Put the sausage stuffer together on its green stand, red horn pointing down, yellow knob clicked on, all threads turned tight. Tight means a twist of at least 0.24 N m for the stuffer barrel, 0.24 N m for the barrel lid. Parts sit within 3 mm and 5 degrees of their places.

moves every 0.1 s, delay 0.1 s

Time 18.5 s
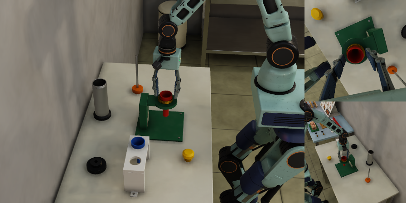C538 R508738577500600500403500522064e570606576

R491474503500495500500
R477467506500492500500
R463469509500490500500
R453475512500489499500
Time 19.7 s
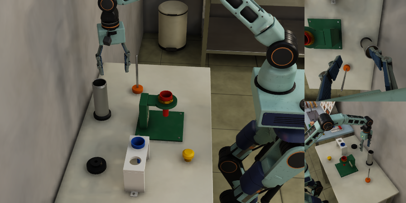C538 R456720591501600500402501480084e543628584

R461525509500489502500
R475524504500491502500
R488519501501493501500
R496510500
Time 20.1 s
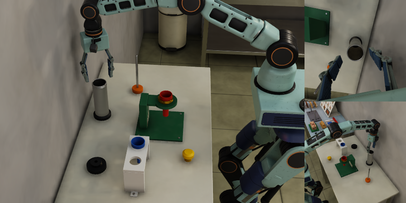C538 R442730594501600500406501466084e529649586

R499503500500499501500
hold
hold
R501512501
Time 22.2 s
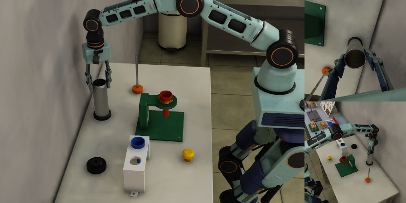C538 R442741595499600500407499464057e528651587

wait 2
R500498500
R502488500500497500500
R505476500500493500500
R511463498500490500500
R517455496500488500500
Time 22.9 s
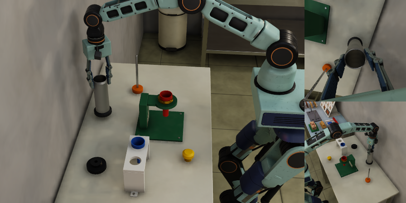C538 R444735595499600500410499457057e529649587

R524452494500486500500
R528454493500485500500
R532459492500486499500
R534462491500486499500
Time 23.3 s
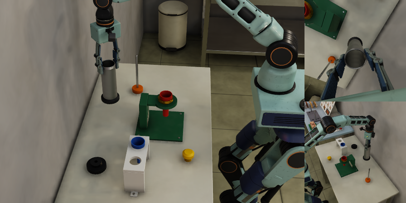C538 R454715592499600500421499439057e540632587

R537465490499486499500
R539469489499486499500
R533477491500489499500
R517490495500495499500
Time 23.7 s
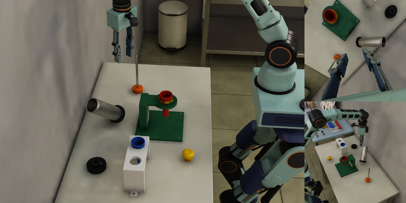C538 R472700587498600500436499423048e559614586

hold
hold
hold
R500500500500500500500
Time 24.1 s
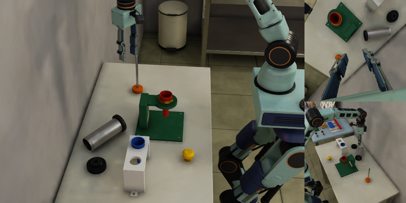C538 R473699587499600500437499422048e560614586

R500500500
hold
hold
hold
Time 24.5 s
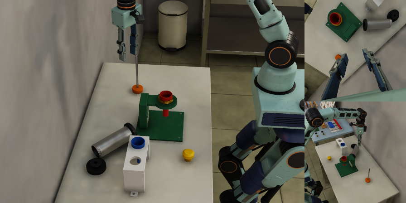C538 R473699587499600500437499422048e560614586

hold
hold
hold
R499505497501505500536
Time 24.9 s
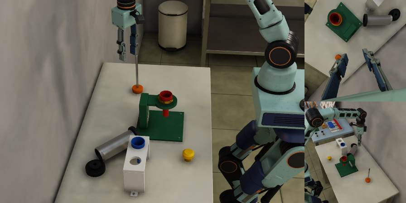C538 R473699587499600500437499422048e560614586

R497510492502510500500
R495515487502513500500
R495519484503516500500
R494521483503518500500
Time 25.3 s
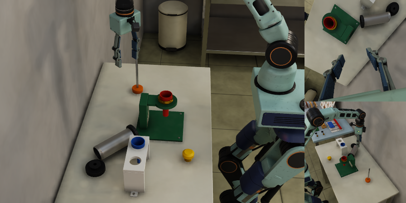C538 R471704583499600503426501433076e558615583

R493523481503518500500
R493523481503518500500
R493523480503518500500
R494523480503518500500
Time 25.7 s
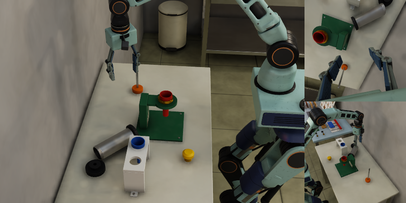C538 R468716574502600508409505460084e550620576

R493524480503518501500
R493524481503518501500
R493523481502518500500
R493523481502518500500
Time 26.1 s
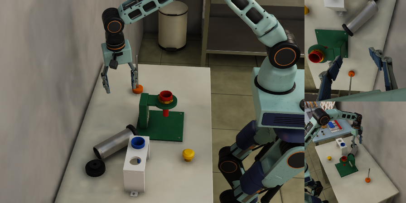C538 R465725566504599511402506483084e545624571

R493523480503517500500
R494524480503517500500
R493524480503518501500
R493523481503518501500
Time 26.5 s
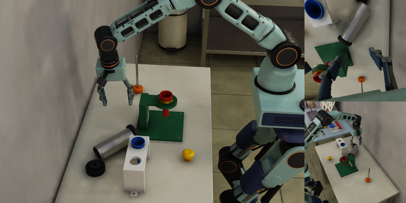C538 R462735558508599514401506510084e538632564

R493523481503518500500
R493524481503518500500
R493524480503518500500
R493524479503518501500
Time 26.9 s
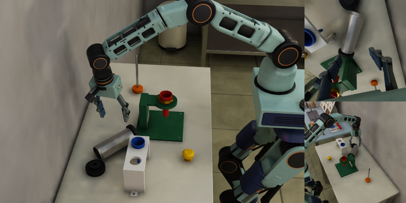C538 R459745549512598516407505537084e531643557

R493524481503518501500
R494522482502517500500
R494519484502517500500
R495516486503518500500
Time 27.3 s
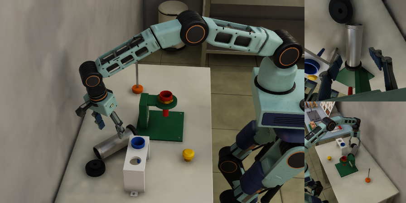C538 R456755541517597516421503561084e526657550

R496513489503517501500
R497510492502514501500
R498506496502511500500
R499503498501507500500
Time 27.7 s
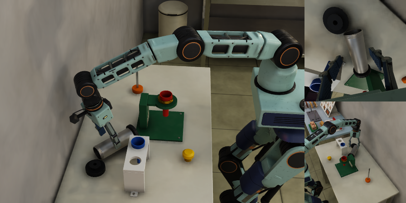C538 R455761536520597516439500579084e523671546

hold
hold
hold
hold
hold
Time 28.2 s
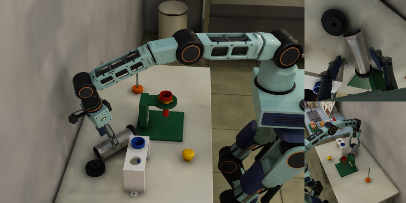C538 R455761536521597516441500580084e523672546

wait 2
R497505504500499500500
R496511508
R499520508500499499500
R504524506
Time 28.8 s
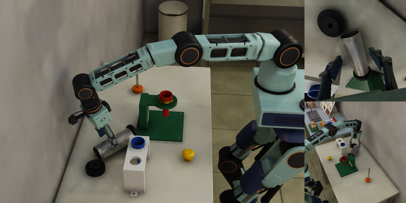C538 R454764538521597516440500580084e522674547

R505522504
R504515503
R502508501
hold
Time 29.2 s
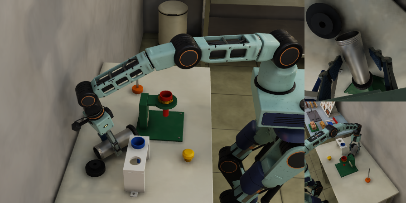C538 R456773540521596516439500580084e522677548

hold
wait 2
R500500500500500500464
hold
hold
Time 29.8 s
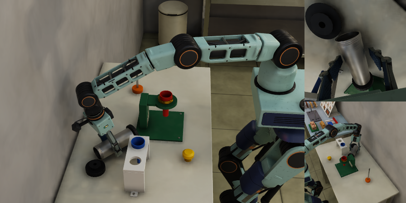C538 R456773540521596516439500580079e522677547

hold
hold
hold
hold
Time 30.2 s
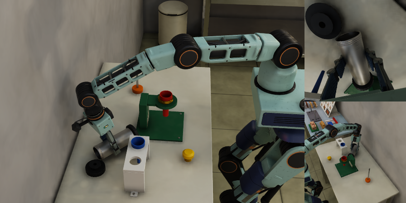C538 R456773540521596516439500580057e522677547

hold
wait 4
R500498500499500500500
R501490500497499502500
R502479499493498505500
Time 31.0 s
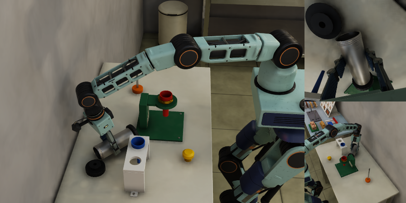C538 R456773540521596515439501580056e522677548

R504466499490496507500
R506458501487495508500
R509456501486495509500
R511459503486496509500
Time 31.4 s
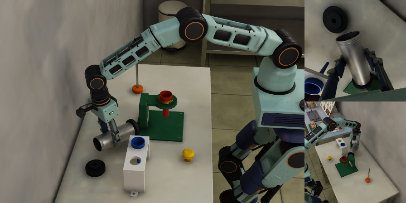C538 R457760539510600502435505576056e527652555

R512461504486495509500
R512463506486495508500
R513465507486495508500
R514468508486495508500
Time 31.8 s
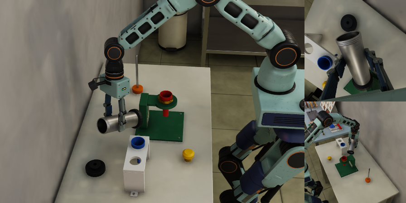C538 R461743541495598481428510569056e539630569

R515469510486495509500
R516470511486495509500
R517472512486494508500
R517474513486494508500
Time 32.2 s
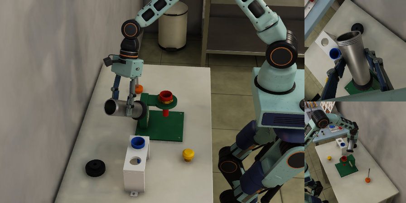C538 R468730545483590460422512561056e552619585

R518475514485495509500
R520476515485495509500e526496533
R521478516485494509500
R521480517485494509500
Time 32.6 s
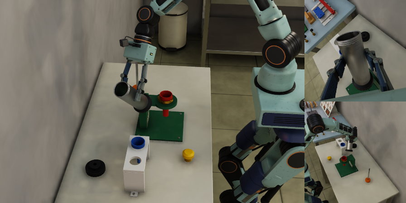C538 R476719551475576440415513552056e565615601

R522481519485494509500
R523482520486494509500
R525484521485495509500
R526486521485495510500
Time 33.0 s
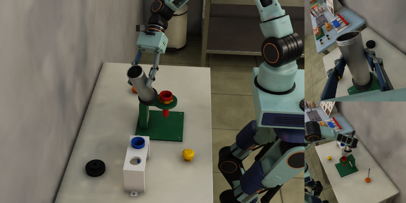C538 R485710559471557423410510542056e576617615

R527488523485494510500
R528491525486494509500
R531497527486495509500
R532503526487495509500
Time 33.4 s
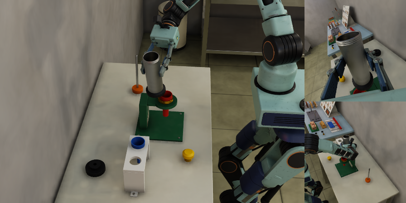C538 R497705570470535411406504533056e585625630

R524511519491496505500
R512516509
R505512502
hold
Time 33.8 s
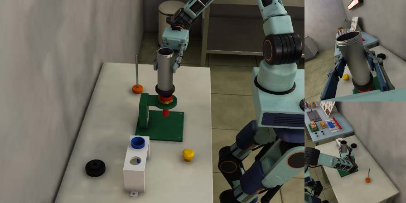C538 R507709578472520406404500528056e590635640

R500501500
hold
R500501500
R501507500501500501500
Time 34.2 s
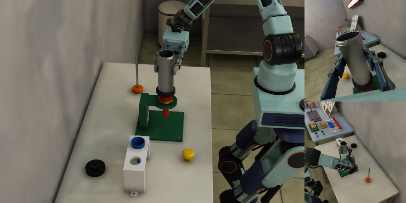C538 R508711578473521406404500528056e590635641

R501514500
R501515501
R500512501
R500510500
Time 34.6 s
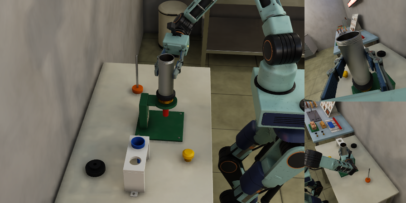C538 R508716579472521406404499528056e589639643

R500508499
R500504500
R501502500501500500500
hold
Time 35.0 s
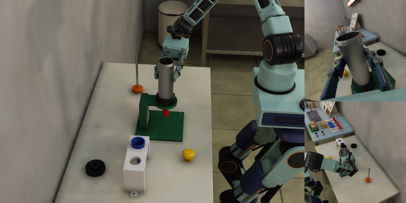C538 R508718579472521406404499528056e588641644

hold
R500502500501500500528
R500501500
R500500500
hold
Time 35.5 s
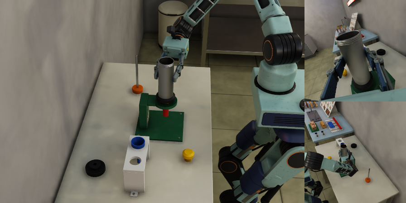C538 R508719579472521406404499528063e588641644

hold
hold
R501499500504500499500
R501497500508500498500
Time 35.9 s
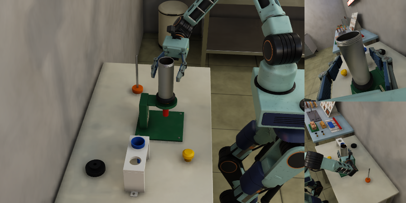C538 R508718579472522406404499528085e588640644

R500495499512500497500
R500494500515500495500
R500494500517500495500
R500494500518500495500
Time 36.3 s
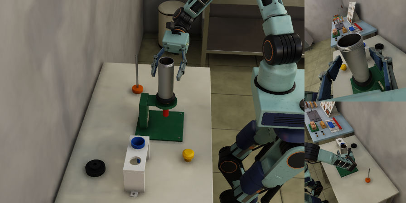C538 R508717578474538411404499528085e589628634

R500494500517500495500
R500493500517500495500
R499493500517500495500
R500494499517500495500
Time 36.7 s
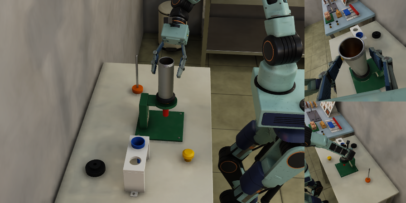C538 R508714578477562425404499528085e589613617

R500494499517500495500
R500494500517500495500
R499494500516500495500
R499494499517500495500
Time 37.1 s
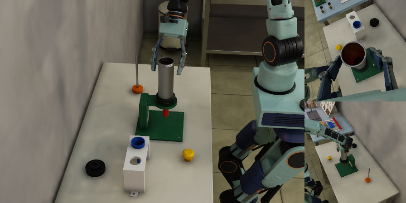C538 R508711578483581444404499528085e590605599

R500494499517500495500
R500494499517500495500
R500495499517499495500
R499495498517499495500
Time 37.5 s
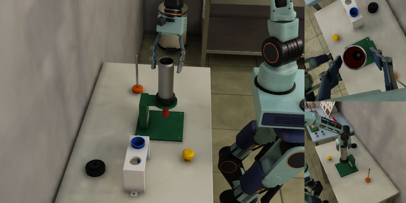C538 R508708577490594466404500528085e591601587

R499494498517500495500
R500495499517500495500
R500496499513500496500
R500497499509500497500
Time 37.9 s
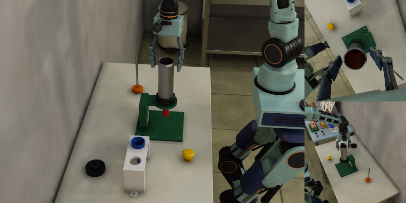C538 R508706577497600492404500528085e590600581

R500499500505500499500
hold
R500500500
hold
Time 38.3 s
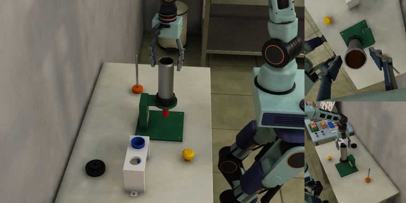C538 R508705576500600501404499528085e589601580

R500500500500500500463
R500500500
R499500501
hold
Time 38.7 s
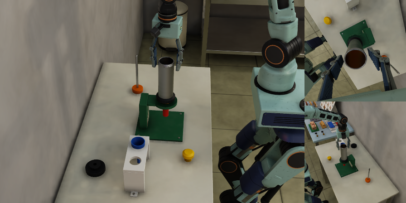C538 R508705577499600501404499528071e589601580

hold
hold
R499500500500502500500
R499500500500511500500
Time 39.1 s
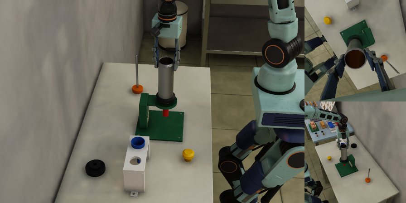C538 R508705577500600501404499528057e588601581

R499500500500524500500
R499500500500539500500
R500501500500549500500
R500501500500554500500
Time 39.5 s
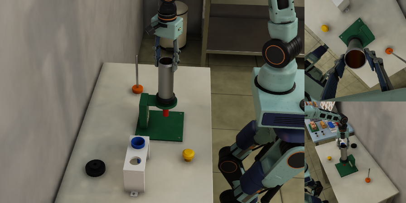C538 R508705577500600501419499559057e588601580

R500501500500555500500
R500501500500555500500
R500501500500554500500
R500501500500555500500
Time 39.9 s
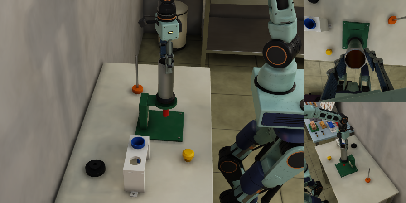C538 R507705577501600501486499599057e588601578

R500501500500555500500
R500501500500556500500
R500501500500555500500
R500501500500554500500
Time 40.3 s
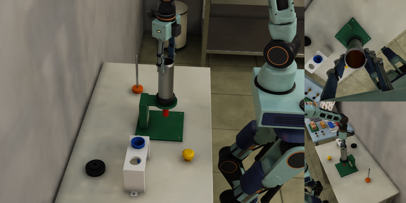C538 R507706577501600500564499577057e587601577

R500501499500556500500
R500501499500555500500
R500501499500554500500
R500501499500555500500
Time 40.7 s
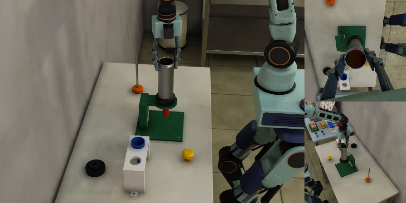C538 R508706577501600499600499505057e587600576

R499501499500556500500
R499501499500555500500
R499501499500553500500e500500502
R499501499500547500500
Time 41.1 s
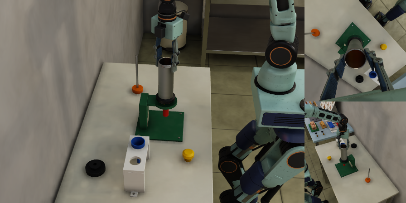C538 R508706577500600499572499430057e588600574

R499501500500539500500
R499501500500523500500
R499500500500506500511
R499500500500486500500
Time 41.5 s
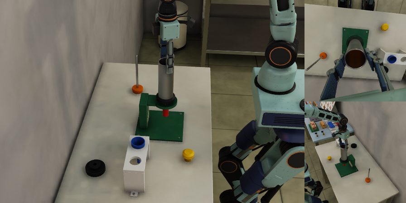C538 R508706577500600499523499403057e588600575

R499500500500469500500
R500500500500457500500
R500500500500450500500
R500500500500446500500
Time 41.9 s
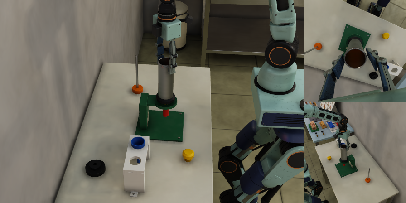C538 R507706577500600499559499419068e588600575

R500500500500447500500
R500500500500447500500
R500500500500446500500
R500500500500446500500
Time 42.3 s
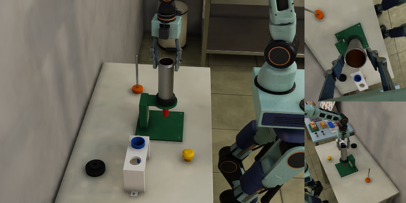C538 R507706577501600499599499486068e587600576

R500500500500447500500
R500500500500446500500
R500500501500446500500
R500501500500447500500
